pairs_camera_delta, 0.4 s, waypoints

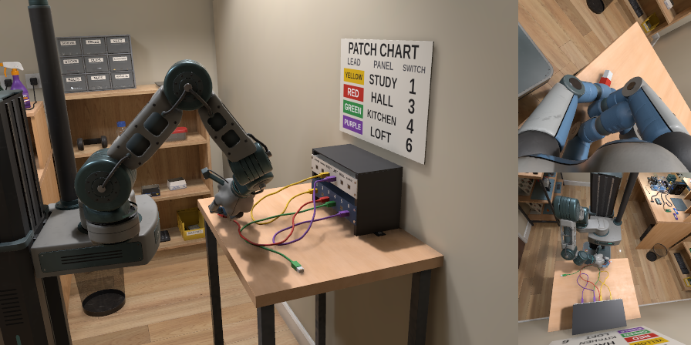R -100 107 1313, -34 42 84, 88 -17 45, 0, tips 0 -1 152, -15 0 129, 0 10 159, 23 0 97. Base. Camera 1372, -4 -95 -30

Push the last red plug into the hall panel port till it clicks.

position x=-1 y=-16 z=-5 rotation rx=+0.1 ry=+3.7 rz=+1.1 thumb thumb_x=+0 thumb_y=-8 thumb_z=+6 index index_x=-3 index_y=+0 index_z=-3 middle middle_x=+0 middle_y=-17 middle_z=-9 ring ring_x=+1 ring_y=+0 ring_z=+2
